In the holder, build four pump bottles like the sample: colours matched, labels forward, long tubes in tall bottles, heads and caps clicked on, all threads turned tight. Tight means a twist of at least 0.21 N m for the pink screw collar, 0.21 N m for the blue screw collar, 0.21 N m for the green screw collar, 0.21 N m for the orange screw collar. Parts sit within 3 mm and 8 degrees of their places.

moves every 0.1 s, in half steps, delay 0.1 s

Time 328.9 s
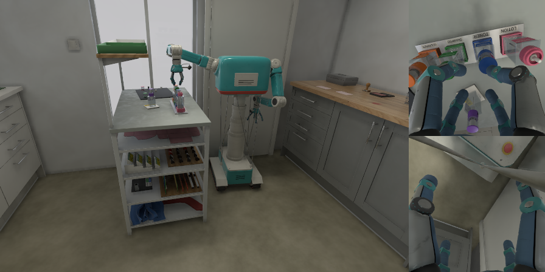C524 R631690776499600500508500600126t500427623i572500623m500572623r428500623e660625710 L455575646501600499575498434040t500526623i528500622m500473623r473500623e441530716

L446482597502492500500t500499500i500500501m500500501r501500500
L444496603502492500500t500494498i491500497m500509497r509500497
L444510603502494500500t500499500i498500500m500501500r501500500e490520604
L446518603502494500500t500495498i492500497m500508497r508500497
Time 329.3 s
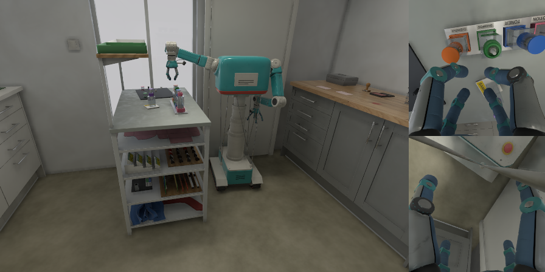C524 R631690776499600500508500600126t500427623i572500623m500572623r428500623e660625710 L443573667500600500579500439030t500522622i523500622m500478622r479500622e437531736

L446526599t500503501i502500501m500497501r497500501
L444532599502496500500
L444536597500494500500i503500502m500496502r496500502
L446538597500494500500
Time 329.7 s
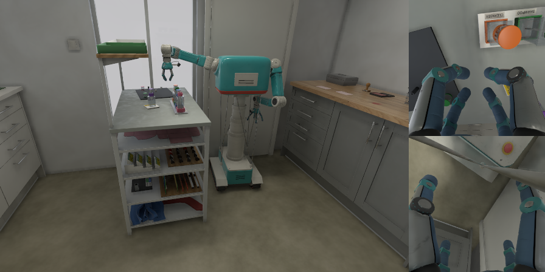C524 R631690776499600500508500600126t500427623i572500623m500572623r428500623e660625710 L431579689500600500581500442033t500523623i523500622m500477622r478500622e438536758

L446538597500496500500
L447540595500496500500
L445542593502496500500
L445542593502494500500
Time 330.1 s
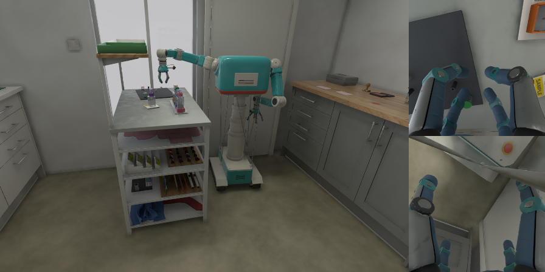C524 R631690776499600500508500600126t500427623i572500623m500572623r428500623e660625710 L420589710501600500583499445035t500524623i524500623m500476623r477500623e445541776

L447542595500494502500e533530555
L447542595500494502500e530534547
L445542593500494500500
L445542591500496500500
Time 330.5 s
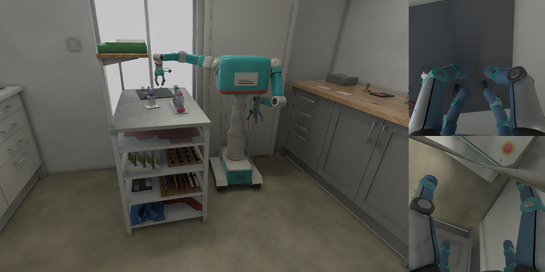C524 R631690776499600500508500600126t500427623i572500623m500572623r428500623e660624710 L408598731500600500586500448035t500524623i524500623m500476623r477500623e451547788

L447542593500496500500
L449540590500494500500
L459532572
L469524551500496502500
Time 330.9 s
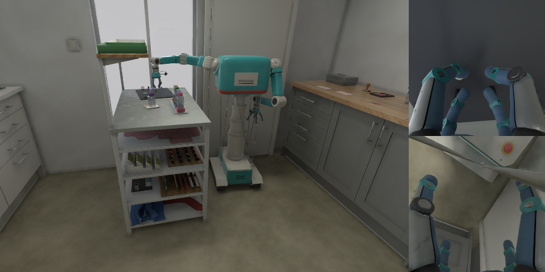C524 R631690776499600500508500600126t500427623i572500623m500572623r428500623e660625710 L396608751501600499587499451035t500524623i524500623m500476623r477500623e455552793

L483510527
L495502508502500500500
hold
hold
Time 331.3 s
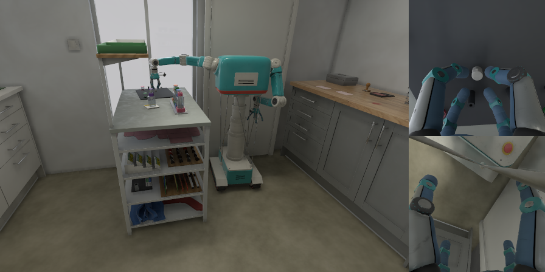C524 R631690776499600500508500600126t500427623i572500623m500572623r428500623e660625710 L393610756500600499588500452035t500524623i524500623m500476623r477500623e456554793

hold
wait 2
L500496496
hold
hold
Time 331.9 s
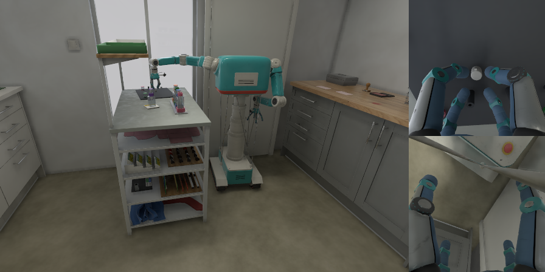C524 R631690776499600500508500600126t500427623i572500623m500572623r428500623e660625710 L393610755500600500588500452035t500524623i524500623m500476623r477500623e456554793

hold
L500512500500502500500
L500526500500504500500
L500532500500504500500
L500528500500504500500
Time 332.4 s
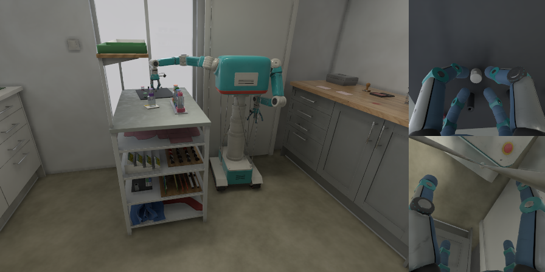C524 R631690776499600500508500600126t500427623i572500623m500572623r428500623e660625710 L393613755500600500587500451035t500524623i524500623m500476623r477500623e455555793

L502516500
Lt500496500i496500500m500504500r504500500
Li495500500m500505500r505500500
Lt500495500i495500500m500505500r505500500
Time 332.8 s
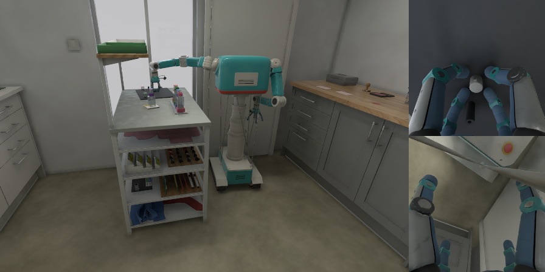C524 R631690776499600500508500600126t500427623i572500623m500572623r428500623e660625710 L393617755500600500586500450033t500523623i523500623m500477623r477500623e456557793

Lt500495500i495500500m500505500r505500500
Lt500496500i495500500m500505500r505500500
Lt500495500i495500500m500505500r505500500
Lt500495500i495500500m500506500r505500500
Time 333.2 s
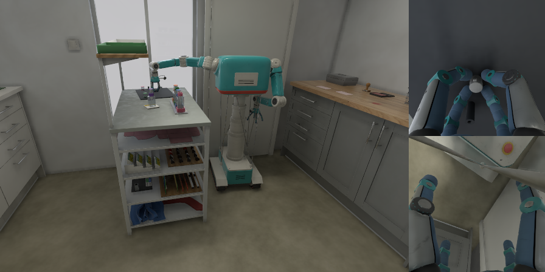C524 R631690776499600500508500600126t500427623i572500623m500572623r428500623e660625710 L393617755500600500586500450020t500517623i516500623m500483623r484500623e456557793

Lt500495500i495500500m500506500r505500500
Lt500499500i498500499m500502499r502500499
Lt500497498i493500496m500507496r507500496
Lt500493495i489500493m500512493r512500493
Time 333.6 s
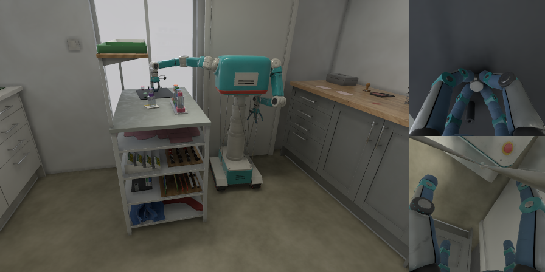C524 R631690776499600500508500600126t500427623i572500623m500572623r428500623e660625710 L394617755500600500586500450015t500514624i514500624m500486624r486500624e456557793

Lt500491495i486500493m500514493r514500493
L500494498m500513493r513500493
L503478490i488500494
L508460479
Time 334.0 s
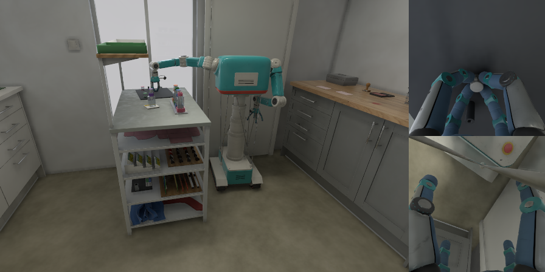C524 R631690776499600500508500600126t500427623i572500623m500572623r428500623e660625710 L394616755500600500586499450013t500513622i513500623m500487623r487500623e456557793

L521446454500502500500
L531440431
L536438415500502500500
L539440411500504500500
